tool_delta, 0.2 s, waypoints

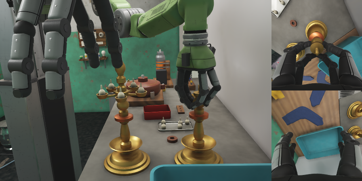R -70 49 288, 0 100 0, 31 0 95, 126, tips 18 -74 147, 18 74 147, -18 74 147, -18 -74 147. L 145 210 608, 1 100 0, 70 -1 -72, 23, tips 18 19 145, 18 -20 145, -18 -4 145, -18 4 145. Base. Camera 391, -2 27 96, 100 6 0

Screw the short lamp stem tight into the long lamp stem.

R500500500 L501496507501499506485t500458472i500557453m500552444r500448443 B500500500
